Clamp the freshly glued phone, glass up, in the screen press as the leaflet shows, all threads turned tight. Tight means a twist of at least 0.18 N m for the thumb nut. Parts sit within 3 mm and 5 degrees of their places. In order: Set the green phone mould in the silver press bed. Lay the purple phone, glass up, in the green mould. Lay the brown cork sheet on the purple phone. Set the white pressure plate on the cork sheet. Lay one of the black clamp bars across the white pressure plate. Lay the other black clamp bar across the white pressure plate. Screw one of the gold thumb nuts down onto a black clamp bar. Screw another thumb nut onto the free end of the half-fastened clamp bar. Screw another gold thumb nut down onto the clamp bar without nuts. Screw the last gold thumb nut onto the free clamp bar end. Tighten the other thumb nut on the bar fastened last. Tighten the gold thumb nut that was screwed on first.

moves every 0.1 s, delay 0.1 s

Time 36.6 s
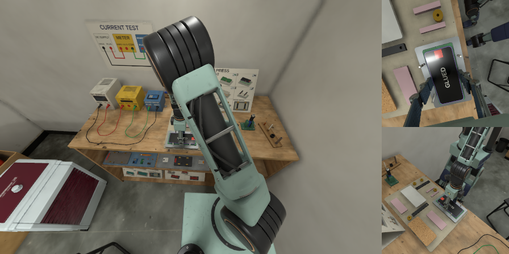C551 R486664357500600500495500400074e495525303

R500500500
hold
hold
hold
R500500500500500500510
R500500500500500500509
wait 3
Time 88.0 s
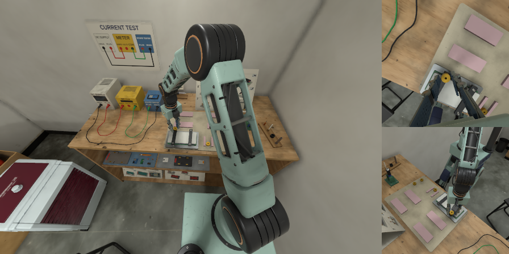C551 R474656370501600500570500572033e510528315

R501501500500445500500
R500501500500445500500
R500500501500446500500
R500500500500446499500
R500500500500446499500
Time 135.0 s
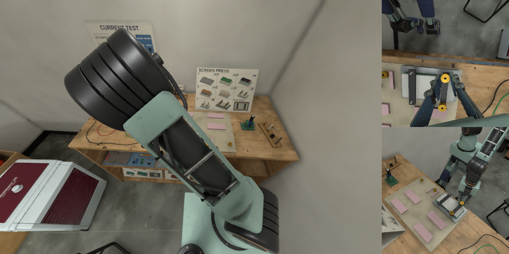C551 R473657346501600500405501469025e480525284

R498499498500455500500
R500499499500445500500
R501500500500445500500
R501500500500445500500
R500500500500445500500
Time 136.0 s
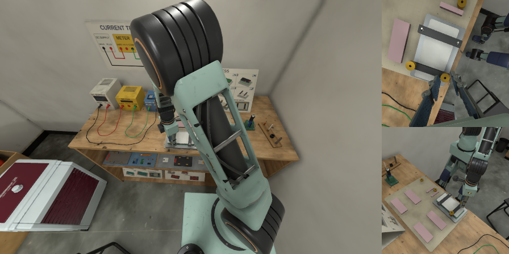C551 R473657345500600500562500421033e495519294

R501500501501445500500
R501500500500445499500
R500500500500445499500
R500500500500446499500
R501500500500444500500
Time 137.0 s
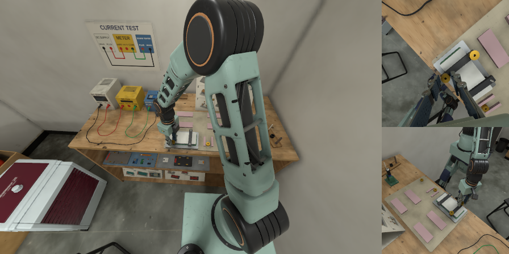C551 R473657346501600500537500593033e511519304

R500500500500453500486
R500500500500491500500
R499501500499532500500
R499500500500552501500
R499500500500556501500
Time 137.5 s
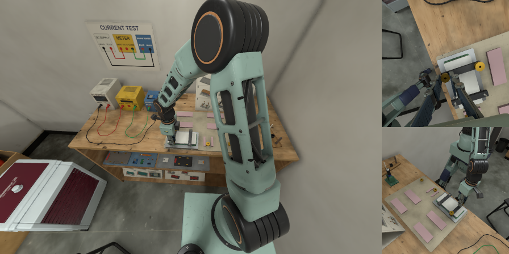C551 R473657346500600500512500599025e514520307

R499500500500556500493
R499500500500555500504
R499500500500555500500
R499500500500555500500
R499500500500556501500
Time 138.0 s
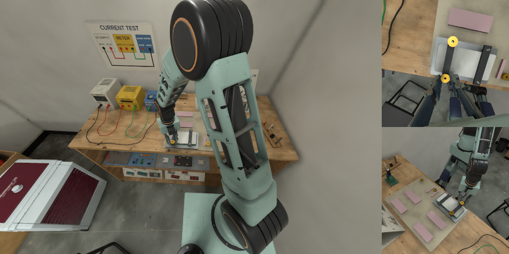C551 R473657345500600499596500529024e506519301

R499500500501556501500
R499500500501555500500
R499500500500555500500
R499500500500555501500
R499500500500556501500
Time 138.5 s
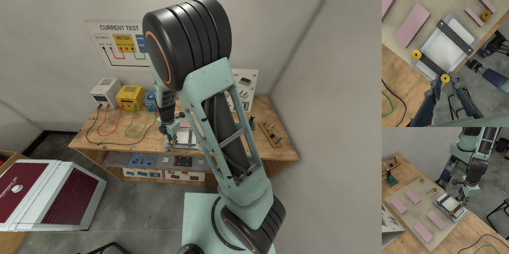C551 R473657345500600500580499440024e498519296

R499500500500555500500
R499500499500556500500
R499500499500555500500
R499500499500555500500
R499500499500555501500
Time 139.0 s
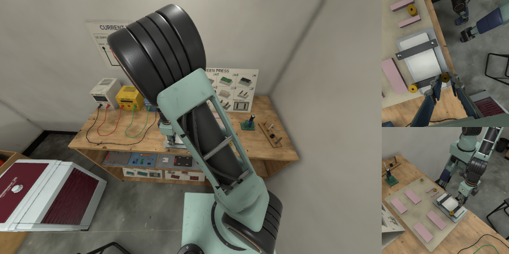C551 R473657346500600500477500403024e490521290

R499500499500554501500
R498500499499555500500
R498500498499552500500
R498500498500532500500
R498500498500511500500
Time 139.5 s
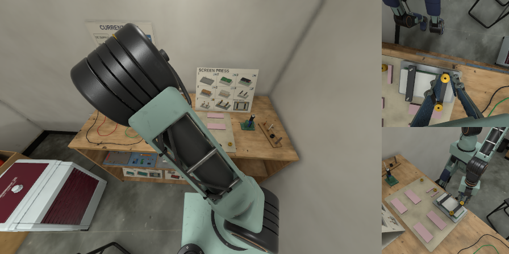C551 R473657346501600500406501465024e481524284

hold
hold
R500500500500500500500
hold
hold
hold
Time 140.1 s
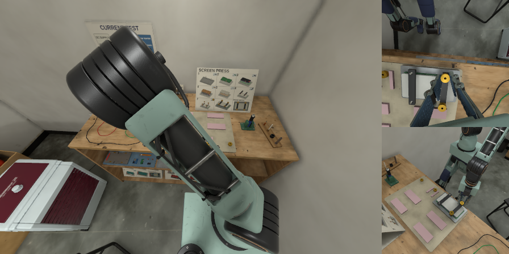C551 R473657346501600500405501470024e480525284

R500500500500500500500
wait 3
R499500499500475500510
R498500498500452500509
R499499499500445500500
R500499500500444500500
R500500500500444500500
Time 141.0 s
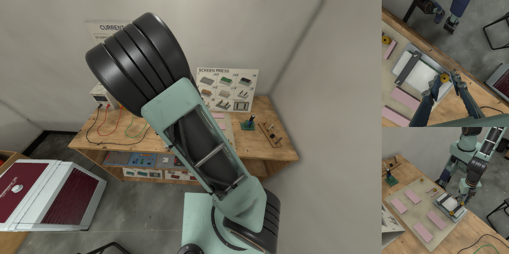C551 R473657346500600500444501417033e485522287

R500500500500445500500
R501500500500445500500
R501500500500445500500
R501500500500445499500
R500500500500445499500
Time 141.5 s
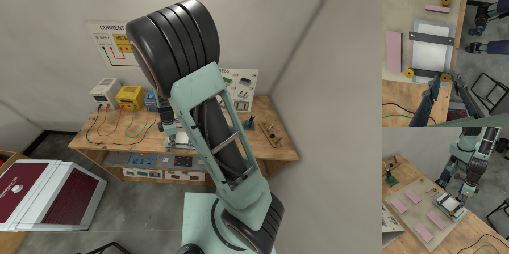C551 R473658345500600500544500410033e494520293

R500500501500445500500
R500500501500445500500
R501500500500445500500
R500500500500444500500
R500500500500444500500
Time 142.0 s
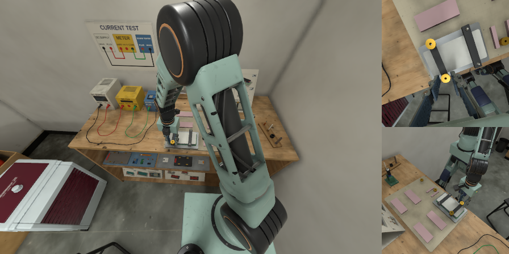C551 R473657345500600500600500494033e502519298

R500500500500446499500
R501500500500445499500
R501500500500445500500
R501500500500444500500
R500500500500445499500
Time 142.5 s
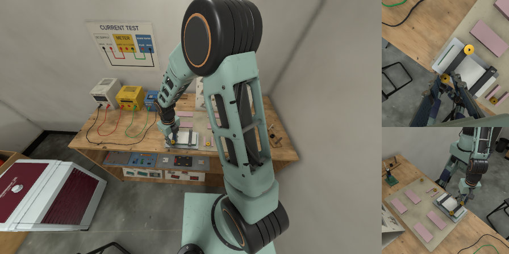C551 R473657345500600500555500583033e510519304

R500500500500446499500
R500500500500453499480
R500501500500489500500
R499501500499529501500
R499500500500550501500
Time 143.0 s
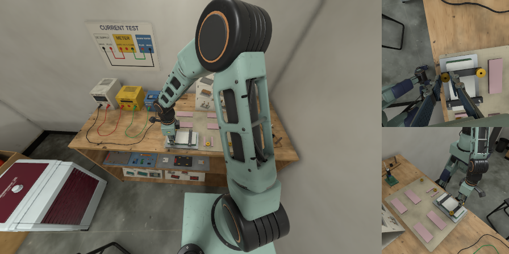C551 R473657345500600500501500600025e516520308

R499500500500552500500
R499500500500553500500
R499500500500552501500
R499500500500552501500
R499500501500552500500
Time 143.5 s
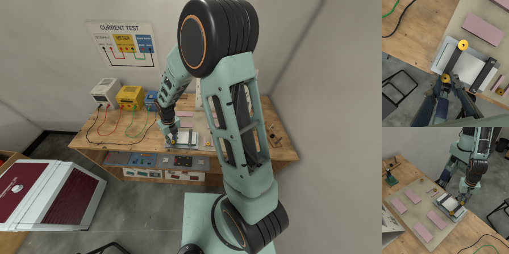C551 R473658345500600500584500555024e509519303

R499500501500552500500
R499500501501552500500
R499500501501552500500
R499500500500551501500
R499500500500552501500
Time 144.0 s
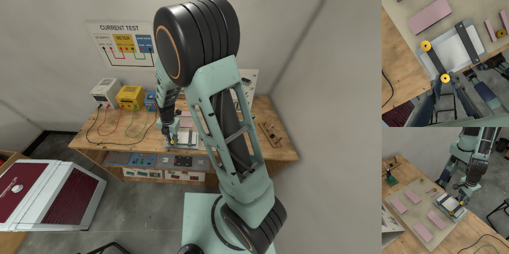C551 R473658345500600500592499461024e501519298

R499499500500550500500
R499499500500540500500
R500499500501527500500
R500499500501515500500
R500500500500498500500
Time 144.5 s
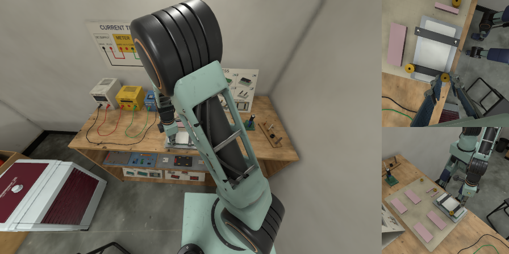C551 R473658345500600500545500411024e495520294

hold
hold
hold
hold
R500500500500503500500
R500500500500507500500
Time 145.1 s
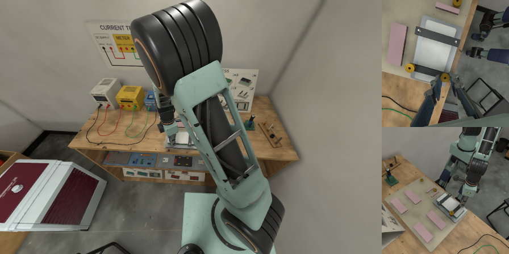C551 R473658345500600500547500412024e495520294

hold
R500500500500503500500
hold
hold
R500500500500501500510
hold
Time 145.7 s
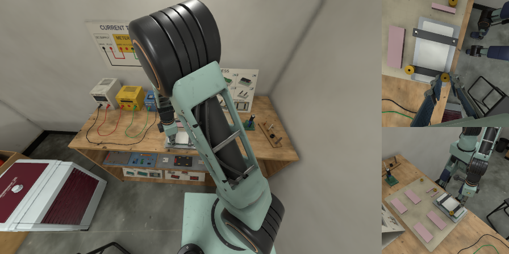C551 R473658345500600500543500410024e495520294

hold
hold
R501495500
R501485500500499500500
R510482500500495500500
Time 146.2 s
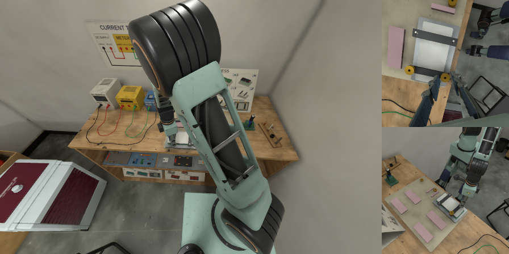C551 R473657345500600500542500409034e495519293

R526487501500489500500
R540494503500485500500
R545498503499483500500
R545500502499482500500
R546500502500482499500
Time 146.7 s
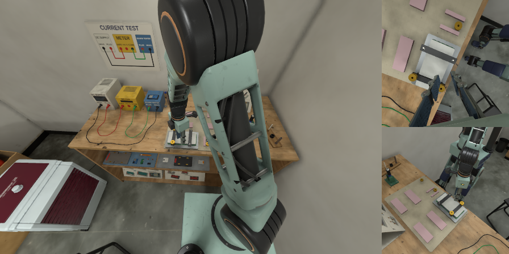C551 R487651346500600500560500420034e506514292

R547500502500482499500
R547500502500482500500
R546500503500482500500
R546500503500482499500
R546500502500482499500
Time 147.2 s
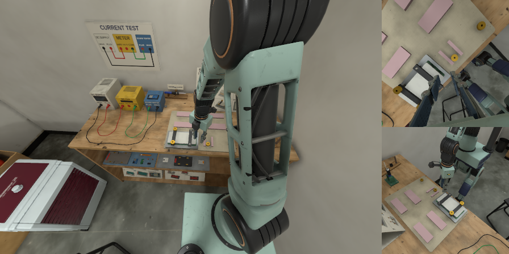C551 R510651348499600500582500442034e520511295

R547501502500481499500
R547500502500482499500
R546500502500482499500
R547502503500482499500
R546506503500482499500
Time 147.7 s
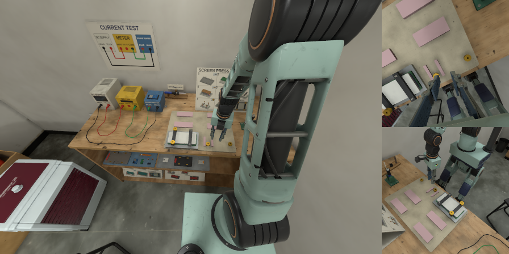C551 R538651349500600500597500477034e532511297

R542510502500482499500
R534514502500485500500
R524517501500488500500
R512515501500492499500
R504510500500495499500
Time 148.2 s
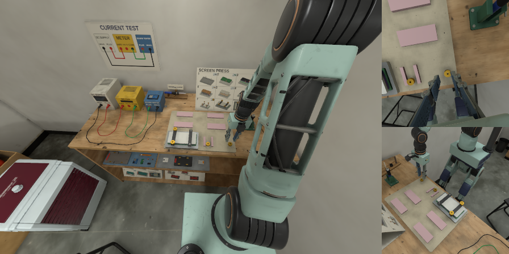C551 R557656351499600499600501504034e544515303

R501505500
R500501500
hold
hold
hold
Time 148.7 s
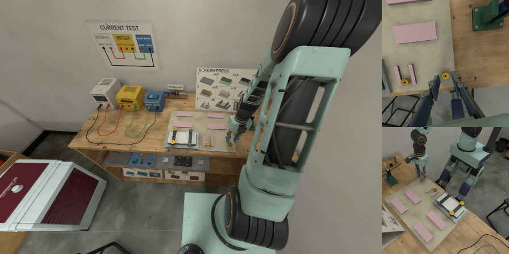C551 R559660351500600499599500511034e545516305

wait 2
R500509498501501500500
R500518496
R500518497500501500500
R500511499
R500505500
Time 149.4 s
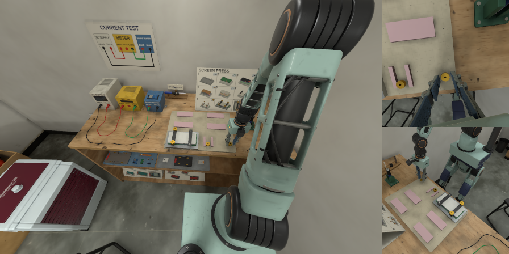C551 R559666349500600500600500509034e546519308

hold
hold
R500500500500500500481
hold
hold
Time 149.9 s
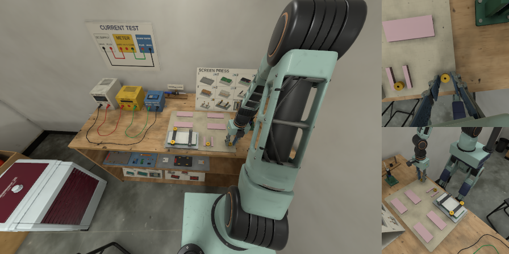C551 R559667349500600500600500509034e547519309

hold
hold
hold
hold
hold
R499490500500498500500
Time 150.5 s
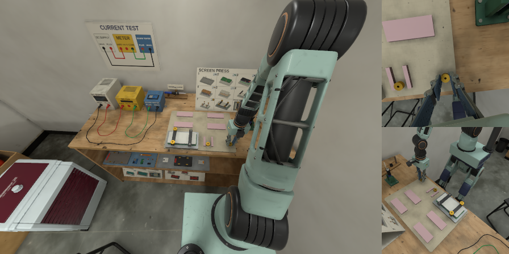C551 R559667349500600500600500509024e546519309

R496479501500495499500
R486470504500490499500
R474469508500485500500
R463474512500482500500
R455483514499482500500
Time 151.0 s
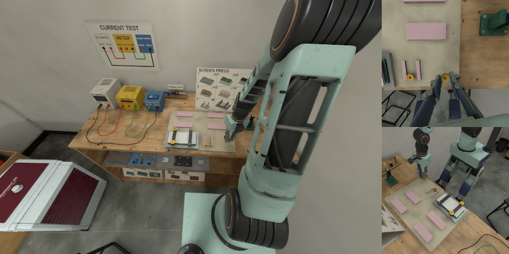C551 R553656351501600501597499523024e542513301

R451489517499481500500
R450494517500481500500
R450497516500481501500
R450499517500481501500
R451500517500482501500
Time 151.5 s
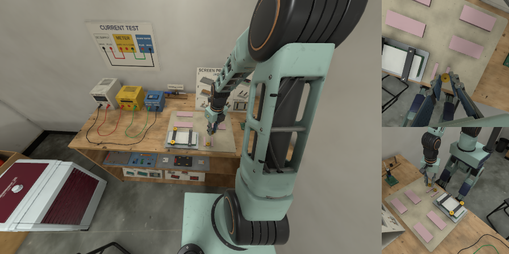C551 R530650359501600500585499553024e533514302

R451500516501481500500
R456502514501483500500
R462504512500486501500
R474508509500489501500
R488509505501493500500
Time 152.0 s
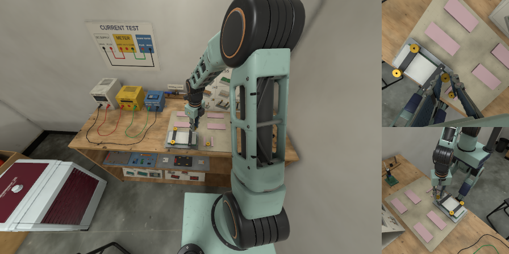C551 R502651367501600500561500580024e525519309

R495506502
hold
R500500500500500501500
hold
hold
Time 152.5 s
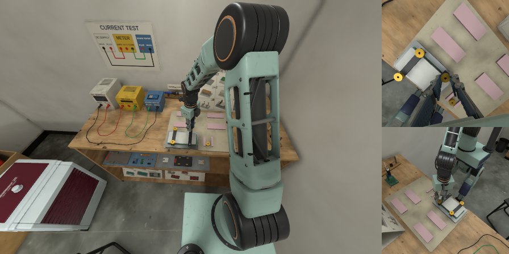C551 R499654369500600500555500583024e524521311

hold
hold
R501502499
R500505499
R500506499
R500505500
